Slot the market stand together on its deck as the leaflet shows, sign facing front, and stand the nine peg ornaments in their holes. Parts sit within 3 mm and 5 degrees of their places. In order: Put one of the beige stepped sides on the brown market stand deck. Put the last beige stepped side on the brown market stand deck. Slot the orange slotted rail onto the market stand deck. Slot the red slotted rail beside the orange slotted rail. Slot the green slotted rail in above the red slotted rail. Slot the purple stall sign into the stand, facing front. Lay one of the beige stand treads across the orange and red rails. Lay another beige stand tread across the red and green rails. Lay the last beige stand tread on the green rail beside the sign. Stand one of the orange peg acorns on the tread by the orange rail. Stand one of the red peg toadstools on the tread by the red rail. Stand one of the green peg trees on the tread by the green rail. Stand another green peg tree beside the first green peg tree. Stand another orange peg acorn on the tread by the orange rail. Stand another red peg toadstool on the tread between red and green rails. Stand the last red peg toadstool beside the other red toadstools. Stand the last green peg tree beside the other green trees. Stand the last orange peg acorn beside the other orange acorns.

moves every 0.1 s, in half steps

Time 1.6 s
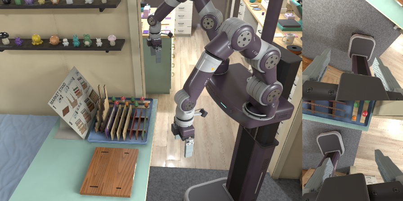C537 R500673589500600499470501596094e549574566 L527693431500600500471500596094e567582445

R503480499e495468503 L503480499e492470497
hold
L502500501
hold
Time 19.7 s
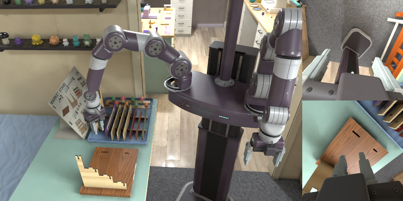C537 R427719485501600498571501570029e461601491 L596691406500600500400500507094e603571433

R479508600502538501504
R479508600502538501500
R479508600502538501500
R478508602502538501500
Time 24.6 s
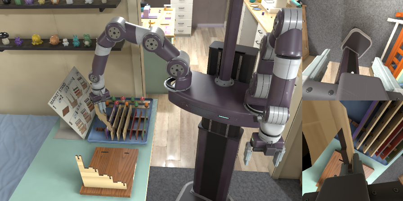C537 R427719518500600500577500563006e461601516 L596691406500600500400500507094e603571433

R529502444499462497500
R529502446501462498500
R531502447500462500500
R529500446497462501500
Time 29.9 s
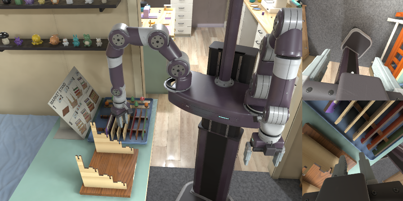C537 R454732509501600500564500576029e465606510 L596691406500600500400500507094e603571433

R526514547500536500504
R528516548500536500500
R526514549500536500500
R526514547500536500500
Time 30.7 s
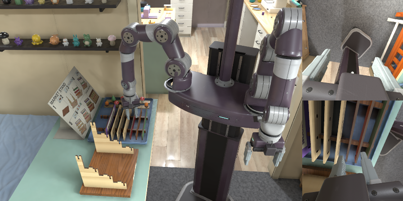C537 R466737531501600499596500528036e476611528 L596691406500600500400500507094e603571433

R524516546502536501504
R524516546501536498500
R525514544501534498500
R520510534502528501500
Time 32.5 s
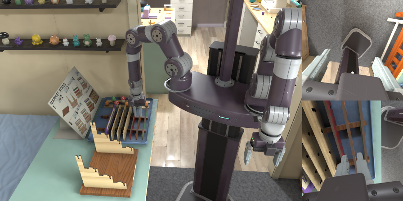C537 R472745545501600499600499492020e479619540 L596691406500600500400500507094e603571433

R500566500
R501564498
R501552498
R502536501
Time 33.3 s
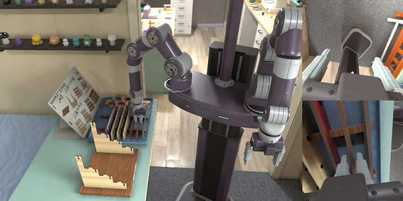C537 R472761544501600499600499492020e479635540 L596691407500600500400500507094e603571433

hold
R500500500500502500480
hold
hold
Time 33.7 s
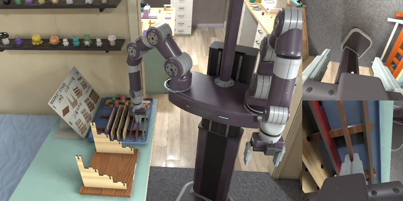C537 R472761544501600499600499491005e479635540 L596691407500600500400500507094e603571433

hold
R502498501
R503478499
R502454494
R499434478
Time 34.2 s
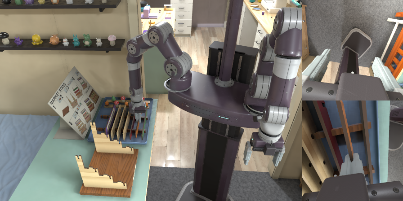C537 R472756544501600499600499491005e480629540 L596691407500600500400500507094e603571433

R498424457
R498438430
R495462410
R492480398
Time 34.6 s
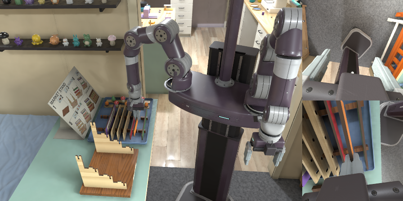C537 R471743531501600500600499491005e478616528 L596691407500600500400500507094e603571433

R491488396
R491492396
R491492396
R493492396
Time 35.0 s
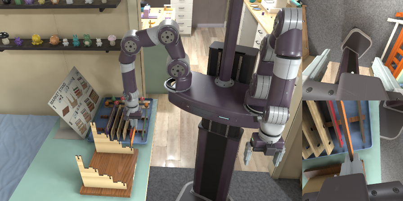C537 R469740509501600501600499491005e476614508 L596691406500600500400500507094e603571433

R491490396
R492490394
R492492394
R493492396
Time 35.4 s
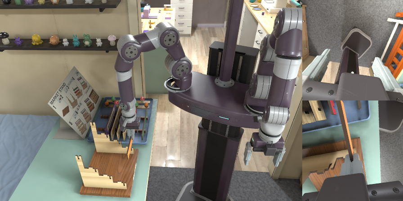C537 R467738486501600501600499491005e474612489 L596691406500600500400500507094e603571433

R493490396
R493490396
R492496400
R493520420
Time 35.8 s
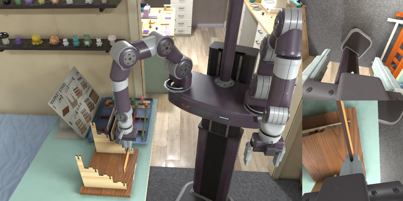C537 R465736464501600501600499491005e472610469 L596691406500600500400500507094e603571433

R496544442
R498544470
R499532491
R500516500
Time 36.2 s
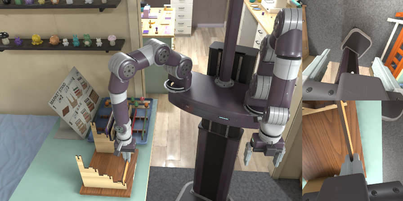C537 R465745456501600500600499491005e471618463 L596691406500600500400500507094e603570433

hold
R502502501
hold
hold
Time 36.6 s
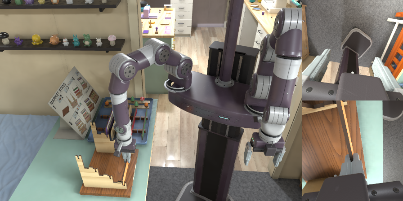C537 R465745456501600500600499491005e471619463 L596691406500600500400500507094e603571433

hold
hold
R503500505
hold
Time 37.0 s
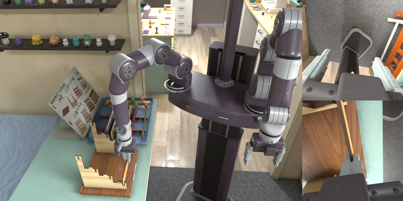C537 R465745457501600500600499491005e471618463 L596691406500600500400500507094e603571433

hold
hold
R502514501
R502524501
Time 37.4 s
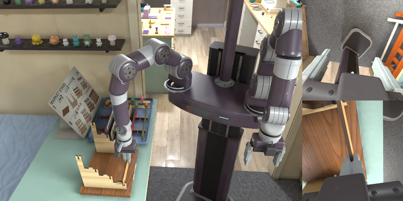C537 R465747457501600500600499491005e471619463 L596691406500600500400500507094e603571433

R501526503499500502500
R499522502
R500516500
R502510501
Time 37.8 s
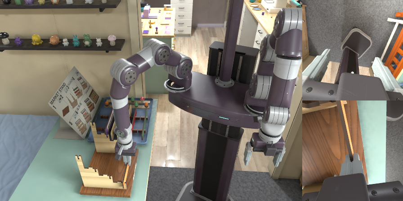C537 R465751457500600500600500491005e471624463 L596691406500600500400500507094e603571433

R502508501
R502508501
hold
R501504503500500500500
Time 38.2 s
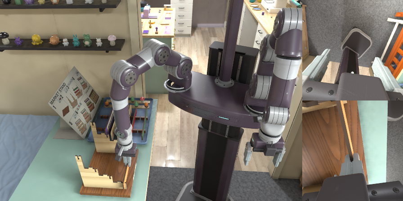C537 R465752457500600500600500492005e472626463 L596691406500600500400500507094e603571433

R501502503
hold
R502502501
R502508501
R501516503
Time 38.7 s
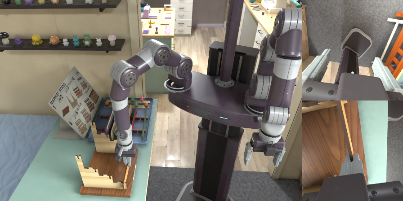C537 R465753457500600500600500492005e471626463 L596691406500600500400500507094e603571433

R501520503
R502518501
R502510501
R501504503
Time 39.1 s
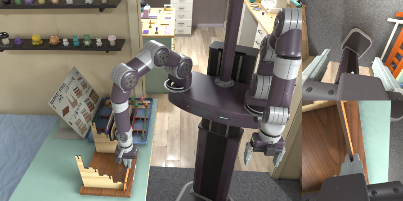C537 R465756457500600500600500492005e471629463 L596691406500600500400500507094e603571433

hold
hold
R501504503500500500515
hold
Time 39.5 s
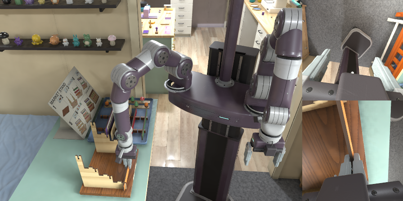C537 R465756457500600500600500492007e471629463 L596692406500600500400500507094e603571433

hold
R502502501
R502498501
R501476503
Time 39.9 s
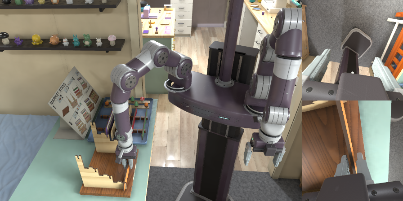C537 R465756457500600500600500492020e471629463 L596691406500600500400500507094e603571433

R502452507500500500503
R502432526
R502428549
R503450579500500500500
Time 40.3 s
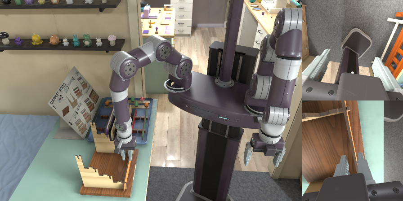C537 R464742462500600500600500492023e472616468 L596692406500600500400500507094e603571433

R502476600500500500504
R503496609
R503504611
R501506610
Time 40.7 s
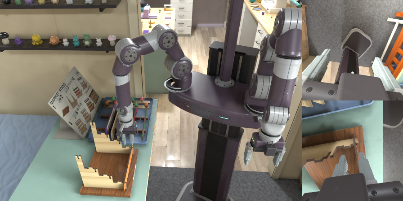C537 R464739484500600499600500492027e474613488 L596691406500600500400500507094e603571433

R501506610502500501505
R503506609
R503506609
R503506609
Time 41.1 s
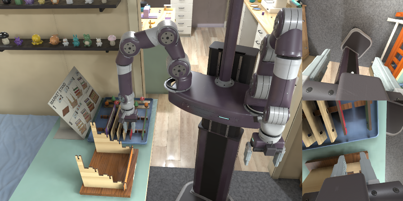C537 R464740507500600498600500492032e475614508 L596691406500600500400500507094e603571433

R503506609503500499505
R503506609
R502506606
R501506602
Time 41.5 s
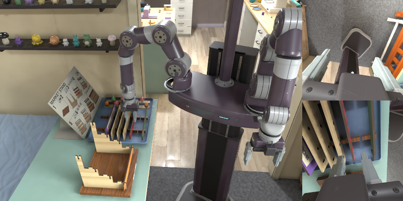C537 R463740530500600498600500492037e474614527 L596691406500600500400500507094e603571433

R503504590504500499503
R506504563
R504506537502500501500
R502504518
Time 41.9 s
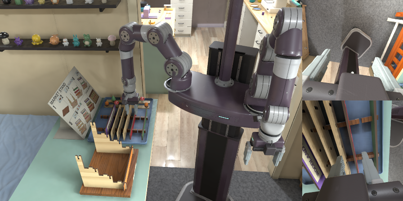C537 R463741545500600498600500492040e472615540 L596691407500600500400500507094e603571433

hold
hold
R503502499
hold
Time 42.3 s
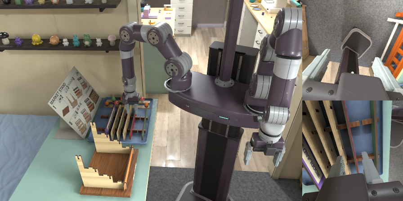C537 R463741545500600499600500492040e472615541 L596691406500600500400500507094e603571433

hold
hold
R503502497
hold
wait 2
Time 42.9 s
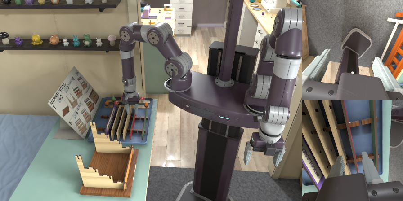C537 R464741545500600499600500492040e472615541 L596691406500600500400500507094e603571433

R501518498500500500490
R501538498500500500480
R500556500
R502566501
